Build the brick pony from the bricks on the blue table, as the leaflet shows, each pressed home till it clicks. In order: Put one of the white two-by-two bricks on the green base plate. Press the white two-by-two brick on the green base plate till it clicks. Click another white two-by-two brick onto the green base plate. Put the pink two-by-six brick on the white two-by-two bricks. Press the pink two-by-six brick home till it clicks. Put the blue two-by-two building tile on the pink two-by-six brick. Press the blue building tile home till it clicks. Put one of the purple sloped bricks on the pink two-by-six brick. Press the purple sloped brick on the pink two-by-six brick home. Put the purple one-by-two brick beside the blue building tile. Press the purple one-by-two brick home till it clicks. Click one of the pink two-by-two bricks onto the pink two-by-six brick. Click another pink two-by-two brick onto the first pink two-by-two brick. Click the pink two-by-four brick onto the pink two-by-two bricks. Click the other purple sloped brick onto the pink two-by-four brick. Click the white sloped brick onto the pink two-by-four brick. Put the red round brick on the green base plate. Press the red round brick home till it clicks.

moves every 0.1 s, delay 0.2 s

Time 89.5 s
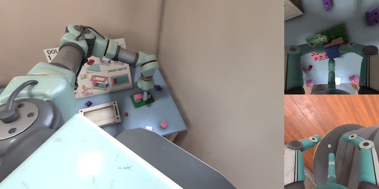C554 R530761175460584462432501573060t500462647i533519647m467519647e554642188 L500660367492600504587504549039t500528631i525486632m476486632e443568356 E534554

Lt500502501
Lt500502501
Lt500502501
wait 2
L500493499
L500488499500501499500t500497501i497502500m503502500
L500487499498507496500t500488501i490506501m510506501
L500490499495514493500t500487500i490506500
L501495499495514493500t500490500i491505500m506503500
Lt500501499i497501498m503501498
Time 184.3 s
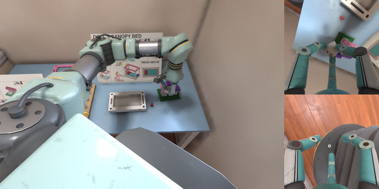C554 R530760175460584462432501573060t500462647i533519647m467519647e554642188 L531631356503600500408502539028t500519645i522491647m478490647e460578354 E534554

L491504538500462500500
L492507531500469500500
L495505519500480500500
hold
hold
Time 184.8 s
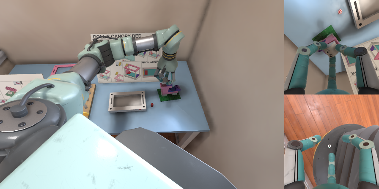C554 R530760175460584462432501573060t500462647i533519647m467519647e554642188 L528633371503600500401503489028t500519645i522491647m478490647e458580353 E534554

hold
L500499499
hold
L500500499
L499501499501500499500
L499504499
L499507499
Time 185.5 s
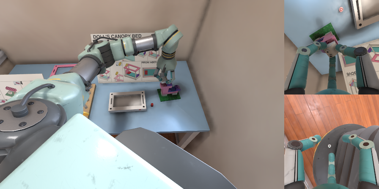C554 R530760175460584462432501573060t500462647i533519647m467519647e554642188 L527634373503600500402503483028t500519645i522491647m478490647e458580353 E534554

L499511499
L500512499
L501511499
L501509499
L501506499
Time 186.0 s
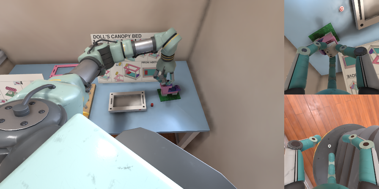C554 R530760175460584462432501573060t500462647i533519647m467519647e554642188 L527637373504600501402504483028t500519645i522491647m478490647e458583352 E534554

L501505499
L501503499
L500503499
hold
L499501499
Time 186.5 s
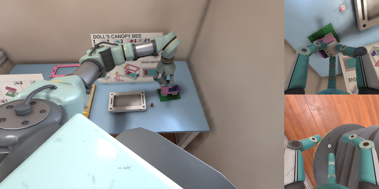C554 R530760175460584462432501573060t500462647i533519647m467519647e554642188 L528640373504600501402504483028t500519645i522491647m478490647e458585352 E534554

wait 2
L499501499t500498499i490503496m511503496
L499502499t500496499i488504495m512504495
L499503499
L499504499m512504495
L500506499
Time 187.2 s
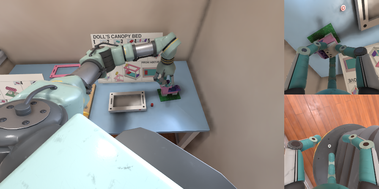C554 R530760175460584462432501573060t500462647i533519647m467519647e554642188 L528641373504600501402504483027t500518644i521491646m479491646e458585352 E534554

L500507499
L500508499m512503496
L500509499i488502496
L500508499
L500507499500501500500
